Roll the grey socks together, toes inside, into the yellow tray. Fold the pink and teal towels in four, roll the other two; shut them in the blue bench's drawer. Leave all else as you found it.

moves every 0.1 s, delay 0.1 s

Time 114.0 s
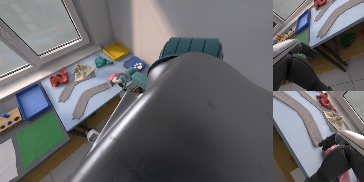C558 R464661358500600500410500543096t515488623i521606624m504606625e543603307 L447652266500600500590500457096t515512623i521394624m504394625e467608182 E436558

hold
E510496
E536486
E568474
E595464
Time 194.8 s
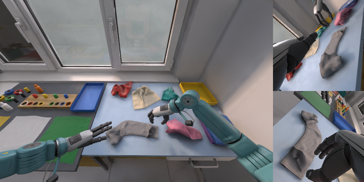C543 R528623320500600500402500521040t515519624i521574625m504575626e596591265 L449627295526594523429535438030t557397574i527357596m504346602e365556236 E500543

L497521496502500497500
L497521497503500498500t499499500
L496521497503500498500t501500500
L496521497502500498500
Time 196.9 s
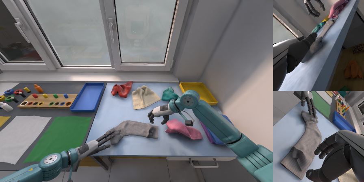C543 R528623320500600500402500521040t515519624i521574625m504575626e596591265 L451651296532590529432543441029t556396574i527357596m504346602e376581225 E500543

L507501506t501500500
L507501506t499500500
L507500506
L507500506t499500500
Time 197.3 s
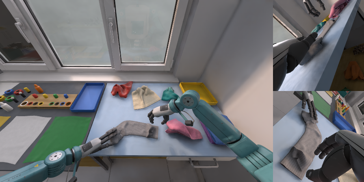C543 R528623320500600500402500521040t515519624i521574625m504575626e596591265 L454651299533590529432543441030t557397574i527357596m504346602e376582229 E500543

L507501506
L506501505t498499500
L504500503t501500500
Lt501500500
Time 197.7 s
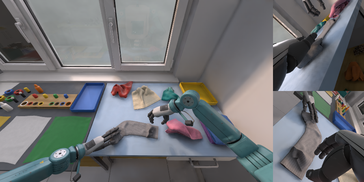C543 R528623320500600500402500521040t515519624i521574625m504575626e596591265 L456652301533590529432543441029t555396574i527357596m504346602e377583233 E500543

Lt501500500
L500500500
Lt501500500
L499499499
L498498497
L495496494t499500500
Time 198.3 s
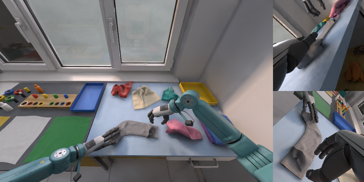C543 R528623320500600500402500521040t515519624i521574625m504575626e596591265 L456651301533590529432543441030t558397574i527357596m504346602e377583233 E500543

L493495491
L491495490
L490498490
L490501490t497499500
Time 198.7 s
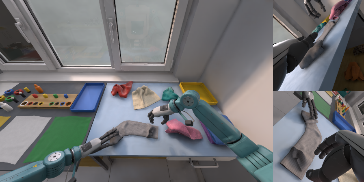C543 R528623320500600500402500521040t515519624i521574625m504575626e596591265 L453649297532590529432543441030t557397574i527357596m504346602e376580229 E500543

L490503490t499500500
L491506493t501500500
L495511496t501500500
L499512498e509512490
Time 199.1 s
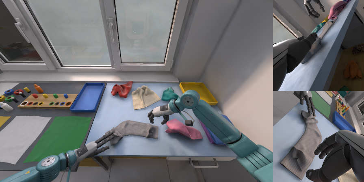C543 R528623320500600500402500521040t515519624i521574625m504575626e596591265 L449651294533590529432544441030t556396574i527357596m504346602e375580223 E500543

L501511500e509511493
L500507501e505506497
Le501502500
L500501500
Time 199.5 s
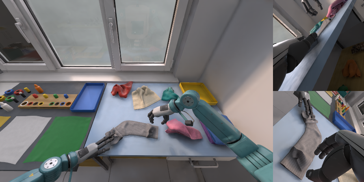C543 R528623320500600500402500521040t515519624i521574625m504575626e596591265 L449655294533590529432544441029t556396574i527357596m504346602e379584220 E500543

hold
hold
L502500502
L504500504
L506500505
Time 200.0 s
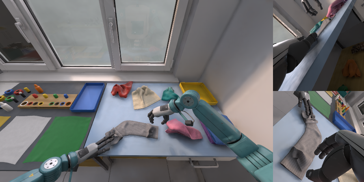C543 R528623320500600500402500521040t515519624i521574625m504575626e596591265 L450655294533590529432544441029t556396574i527357596m504346602e379584221 E500543

L506500505
L506500505
L506500505
L506500506
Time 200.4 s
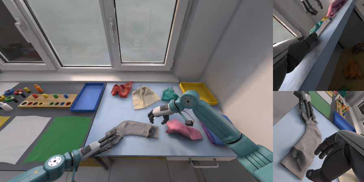C543 R528623320500600500402500521040t515519624i521574625m504575626e596591265 L452655296533590529432543441029t556396574i527357596m504346602e379585224 E500543

L506500505
L506500505
L506500505
L506500505
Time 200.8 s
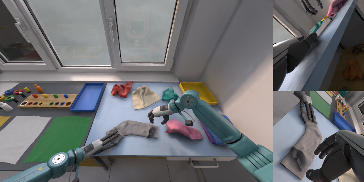C543 R528623320500600500402500521040t515519624i521574625m504575626e596591265 L455655298533590529432543441029t556396574i527357596m504346602e379585228 E500543

L506500504
L503500503
hold
L500500500
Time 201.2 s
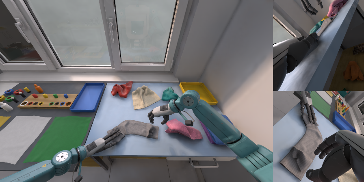C543 R528623320500600500402500521040t515519624i521574625m504575626e596591265 L457655300533590529432544441029t556396574i527357596m504346602e380586231 E500543

hold
hold
L500492500
L501484501
L503474503
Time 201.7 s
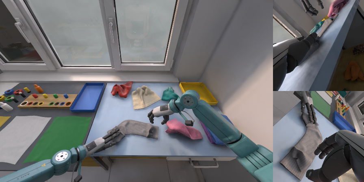C543 R528623320500600500402500521040t515519624i521574625m504575626e596591265 L457653300533590529432544441029t556396574i527357596m504346602e379585231 E500543

L504467504
L505464505498500502500
L506464507497500503500
L506465509497500504500
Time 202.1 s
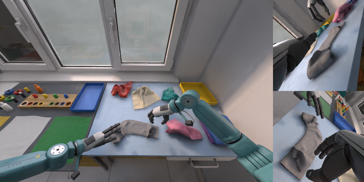C543 R528623320500600500402500521040t515519624i521574625m504575626e596591265 L459639302531591528431541440029t556396574i527357596m504346602e373573241 E500543

L507466508496500504500
L506472507497500503500
L504480505498500502500
L502489502
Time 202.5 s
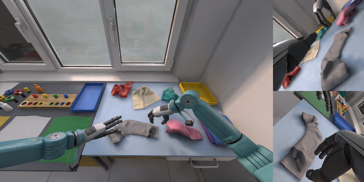C543 R528623320500600500402500521040t515519624i521574625m504575626e596591265 L461628305526593524430536438029t556396574i527357596m504346602e371561252 E500543

L501496501499501501500
hold
L501500501500500500500
hold
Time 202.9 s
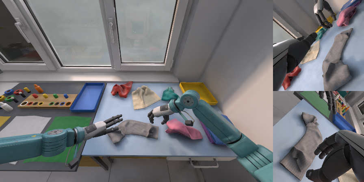C543 R528623320500600500402500521040t515519624i521574625m504575626e596591265 L461625305525594522429534438029t556396574i527357596m504346602e371558254 E500543

hold
Lt503502501i499501502
Lt518518511i498507509m500506506
Lt521546529i496521519m500521516
Lt501574544i495531523m500533520
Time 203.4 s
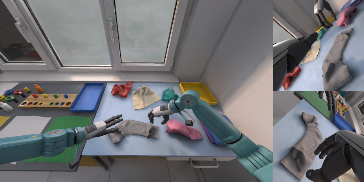C543 R528623320500600500402500521040t515519624i521574625m504575626e596591265 L461625305525594523429534438030t558397575i527357597m504347602e371558254 E500543

Lt459589540i496529518m500536516
Lt445571523m500522508
Lt457543505m500513503
Lt477519497i500503501m500507500
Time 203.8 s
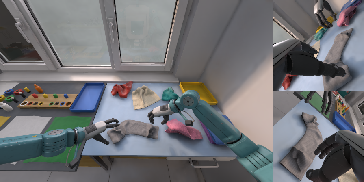C543 R528623320500600500402500521040t515519624i521574625m504575626e596591265 L461625305525594523429534438088t540492626i521391623m504387625e371559254 E500543

Lt491510497
L500501500t494496500i500505501m500507500
L501503501t496488500i500510501m500511500
L502504503500500499500t498485501i500515501m500513500
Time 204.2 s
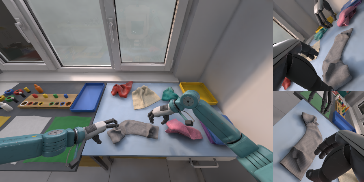C543 R528623320500600500402500521040t515519624i521574625m504575626e596591265 L461625305525594523429534438096t517510624i521396624m504395625e371559254 E500543

L503505503t499488500i500513500m500512500
L503505502501501499500t500488500i500512500m500512500
L502505502t500495500i500510500m500512500
L502505503t500495500i500505500m500505500
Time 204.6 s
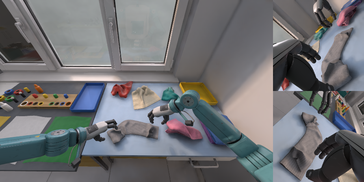C543 R528623320500600500402500521040t515519624i521574625m504575626e596591265 L463627306526594523429535439066t515492624i521413625m504411625e372561254 E500543

L502505502t500497500i500503500m500505500
L502504502i500502500m499500500
L502504503t500499500m500502500
L503505503501500499500t500498500i500502500m500501500
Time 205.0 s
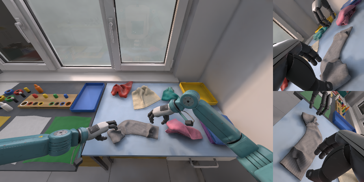C543 R528623320500600500402500521040t515519624i521574625m504575626e596591265 L463629307526594523429535439054t515488624i521419625m504418625e373562255 E500543

L503505502t500493500i500505500m500503500
L502505502t500499500i500499500m500501500
L502504503t500501500i500498500
L502505502t500503500
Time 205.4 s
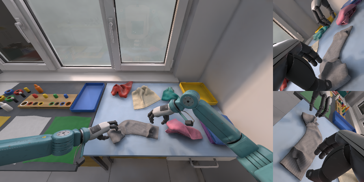C543 R528623320500600500402500521040t515519624i521574625m504575626e596591265 L464631309527593524429536439047t515483624i521422625m504420625e374565256 E500543

L502505502501501499500
L502504502
hold
hold
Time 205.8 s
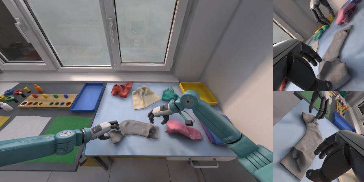C543 R528623320500600500402500521040t515519624i521574625m504575626e596591265 L465633309528593525429537440051t515486624i521420625m504420625e375567256 E500543

hold
hold
hold
L499500499
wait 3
L500502500
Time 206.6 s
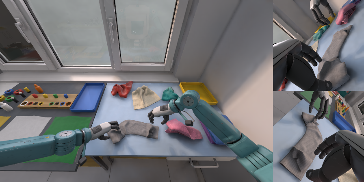C543 R528623320500600500402500521040t515519624i521574625m504575626e596591265 L465633309528593525429538440051t515486624i521420625m504420625e375567256 E500543

L500504500
L500507500
L500509500
L500510500
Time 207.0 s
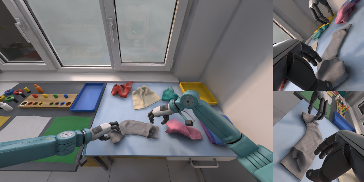C543 R528623320500600500402500521040t515519624i521574625m504575626e596591265 L465635309528593525429538440051t515486624i521420625m504420625e375568255 E500543

L500509500
L500508500
L500506500
hold
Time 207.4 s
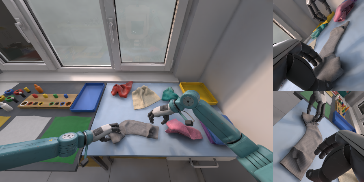C543 R528623320500600500402500521040t515519624i521574625m504575626e596591265 L465639309528593525429538440051t515486624i521420625m504420625e376571255 E500543

L500502500t500501500
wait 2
Lt500495500i500505500m500505500
L500502501
L500503501i500505500m500505500
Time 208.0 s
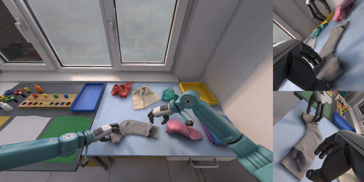C543 R528623320500600500402500521040t515519624i521574625m504575626e596591265 L465639309528593524429537440047t515484624i521422625m504422625e377571255 E500543

Lt500496500i500505500m500505500
L501502501501500499500t500497500i500505500m500505500
L501502501t500497500i500505500m500505500
Lt500497500i500505500m500505500
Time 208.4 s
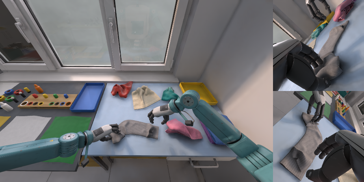C543 R528623320500600500402500521040t515519624i521574625m504575626e596591265 L465640310529592525429538441035t515478624i521428625m504429625e377572254 E500543

L500502500t500497500i500505500m500505500
L501502501t500497500i500505500m500505500
L501502501t500497500i500505500m500505500
L501502501501500499500t500497500i500506500m500505500
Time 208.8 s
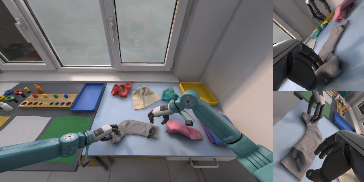C543 R528623320500600500402500521040t515519624i521574625m504575626e596591265 L466640310529592525429538441025t515474624i521434626m504434625e377572254 E500543

Li500506500m500505500
L500502500t500497501i500506500m500505500
L500503500i500506500m500505500
Lt500497501i500506500m500505500
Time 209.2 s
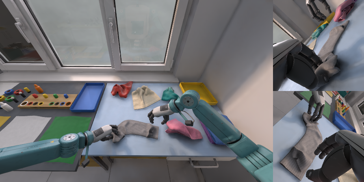C543 R528623320500600500402500521040t515519624i521574625m504575626e596591265 L466640310530592526430539441015t515470624i521441626m504440625e377573253 E500543

L501503501500500499500t500496500i500507499m500505500
Lt500495500i500508499m500506500
Lt500495500i500508499m500506500
L500503500t500499500i500508498m500507499
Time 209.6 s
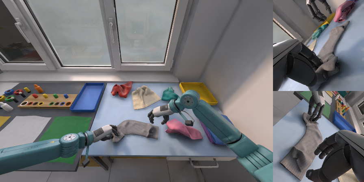C543 R528623320500600500402500521040t515519624i521574625m504575626e596591265 L466641310531592526430540441007t515467625i521445626m504445626e377574253 E500543

L500504500i500503499m500508499
Lt500493498i499506498m500504498
Lt500488497i499508497m500504497
Lt501485496i499511496m501505496
Lt501485496
hold
Li498510496
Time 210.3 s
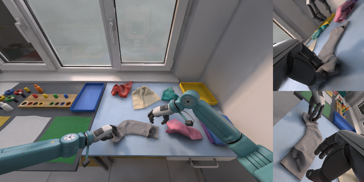C543 R528623320500600500402500521040t515519624i521574625m504575626e596591265 L466641310531591526430540441004t515466625i522447626m504447626e377574253 E500543

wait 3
L500503500
L501501501499500502500
L502498502496500505500
L503493503493500508500
L503489503492501510500
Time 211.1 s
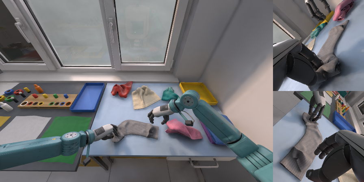C543 R528623320500600500402500521040t515519624i521574625m504575626e596591265 L467640310527594523428535440004t515466625i522448626m504447626e378572256 E500543

L503488503491501511500
L504489503490501512500
L504491503490501512500
L505493504491502512500e521468534
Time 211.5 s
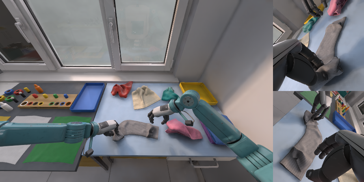C543 R528622320500600500402500521040t515519624i521574625m504575626e596591265 L467635311511599510424515437004t515467625i522448626m504447626e381559270 E500543

L506494504491502512500
L507495505491502512500
L507496505491502512500
L506495505491501512500e529478523
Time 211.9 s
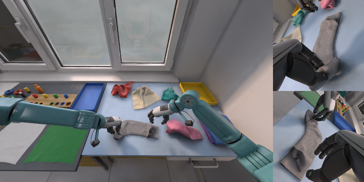C543 R528623320500600500402500521040t515519624i521574625m504575626e596591265 L469634312496600499421496439004t515467625i522448626m504447626e391547284 E500543

L506495505491501512500e527485518
L507496505491502512500
L507496504491502511500
L507497504491501511500
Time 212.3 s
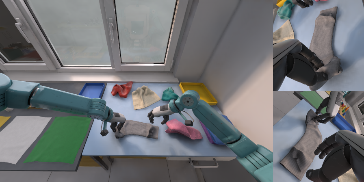C543 R528623321500600500402500521040t515519624i521574625m504575626e596591265 L471632315477596485422472443004t515467625i522449626m504447626e403540292 E500543

L507498505491502512500
L508500505492502512500
L510502505492503512500
L510505505492503512500
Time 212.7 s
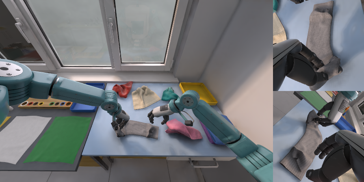C543 R528623320500600500402500521040t515519624i521574625m504575626e596591265 L473631316460588474428453450004t515467625i522449626m504448626e416536298 E500543

L511506506493503512500
L510506506493503512500e531519505
L510506505493503512500e529525502
L510506505493503512500e532525500
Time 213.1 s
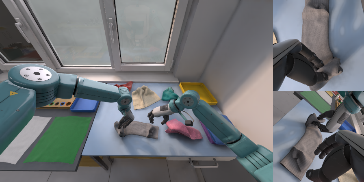C543 R528623320500600500402500521040t515519624i521574625m504575626e596591265 L477633318444576467435435460004t515467625i522449626m504448626e430541301 E500543

L510505506493504512500
L509506505493504512500
L508505504495503510500
L506504503496502507500
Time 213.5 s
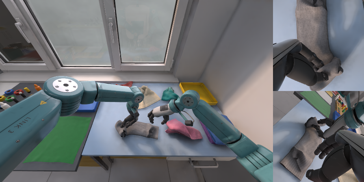C543 R528623320500600500402500521040t515519624i521574625m504575626e596591265 L481634320431562462446421470004t515467625i522449626m504448626e445551300 E500543

L503502502498501504500
hold
hold
hold
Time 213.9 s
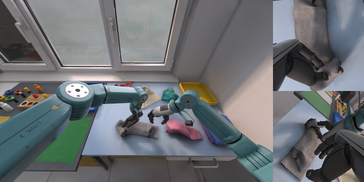C543 R528623320500600500402500521040t515519624i521574625m504575626e596591265 L482635321427557462450418473004t515467625i522449626m504448626e452554298 E500543

hold
R503499500 Le498505500
R507499500 L501501500500501500500
R512498500 L502502500
R515497500 L504503501500501500500e504508497
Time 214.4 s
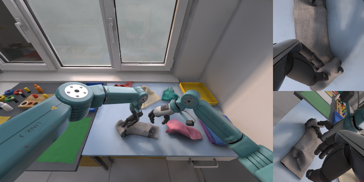C543 R529622320500600500402500521040t515519624i521574625m504575626e597591265 L482635321427557462450418473004t515467625i522449626m504448626e452555298 E500543

R515497500 L504503501500502501500e504510496
R515498500 L503503501e505508497
R516497500 L503503501500502500500e505506498
R517497500 L503503501e505506497
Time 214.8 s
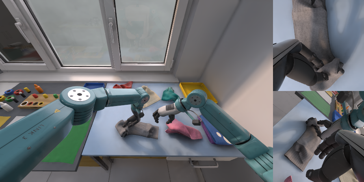C543 R535621320500600500402500521040t515519624i521574625m504575626e601589263 L483636321426557464450418474004t515467625i522449626m504448626e453558297 E500543

R516497500 L503503501500502501500e506507496
R516497500 L503503501e506507497
R515497500 L503504501500501500500e505506497
R515498500 L502503501499502500500e505505497
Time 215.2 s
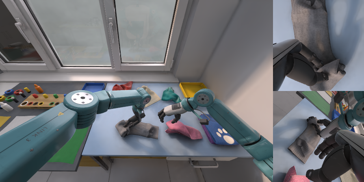C543 R542620320500600500402500521040t515519624i521574625m504575626e605587261 L484637322425556465449417476004t515467625i522449626m504448626e456561296 E500543

R512498500 L502502500e505505497
R509499500 L502502500e503505497
R505499500
hold
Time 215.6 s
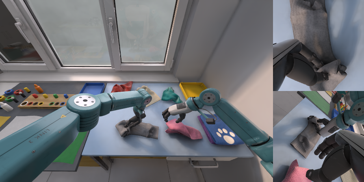C543 R547619320500600500402500521040t515519624i521574625m504575626e607586259 L485638322424556466449417477004t515467625i522449626m504448626e457563295 E500543

hold
hold
L502499501t501487496i499507498m500503498
L503497501t500493497i499499499m500497499
L504496502t500501499i499490500m500490500
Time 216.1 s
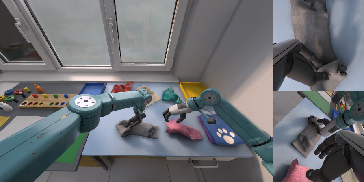C543 R548619320500600500402500521040t515519624i521574625m504575626e608585259 L486638322424556466449417477004t515467625i522449626m504448625e458563294 E500543

L504496502t500504499i500487500m500489500e505503497
L505497502i500487499m500490500e505505497
L505497501i500492499m500495500e505503497
L504497502i500498499m500498500e506501498
